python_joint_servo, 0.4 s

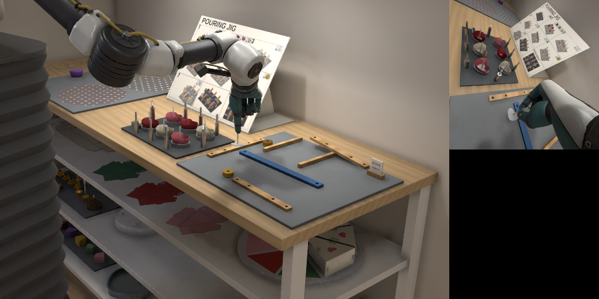R joints 0 57 86 81 -58 -43, 417 -491 901, 0 0 -100, 84 54 0, 0, tips 15 39 124, 16 53 126, 6 44 70, -10 41 62, -21 39 57. Torso joints 438. Base. Camera -799 -1337 1447, 75 55 -38, 59 -80 1
arm.servo_j([-0.004, 0.999, 1.505, 1.422, -1.021, -0.752])
arm.gripper.move(0.000)
arm.move_thumb(0.015, 0.039, 0.124)
arm.move_index(0.016, 0.053, 0.126)
arm.move_middle(0.006, 0.044, 0.070)
arm.move_ring(-0.010, 0.041, 0.062)
arm.move_little(-0.021, 0.039, 0.057)
torso.move(0.438)
base.move(0.000, 0.000, 0.000)

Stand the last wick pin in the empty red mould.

arm.servo_j([-0.006, 1.001, 1.501, 1.429, -1.019, -0.758])
arm.move_thumb(0.016, 0.042, 0.123)
arm.move_index(0.017, 0.050, 0.125)
base.move(0.033, 0.049, -0.046)
